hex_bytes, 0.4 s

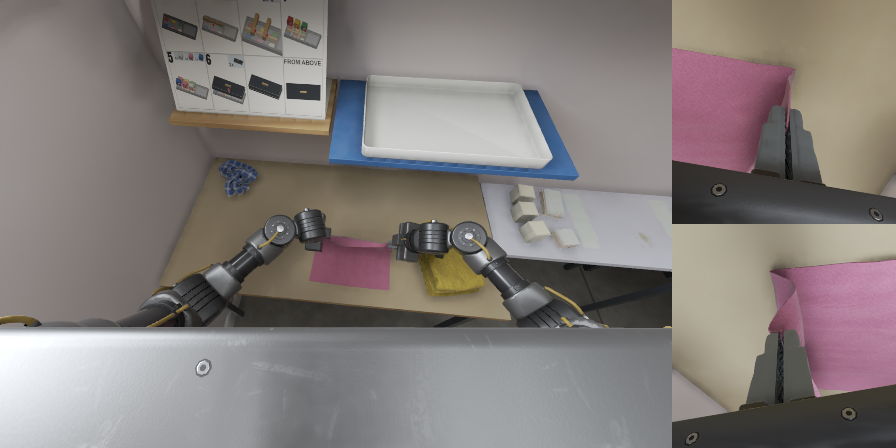R 184 760 360, -29 89 34, -15 31 -94, 2. L -56 759 391, 4 93 35, 10 -36 93, 2. Base. Head 0 60. Camera 1620, 0 87 50, 100 0 0

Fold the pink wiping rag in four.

8179C586974481D81DF4082365985A8D17F8820FFF800800800800800
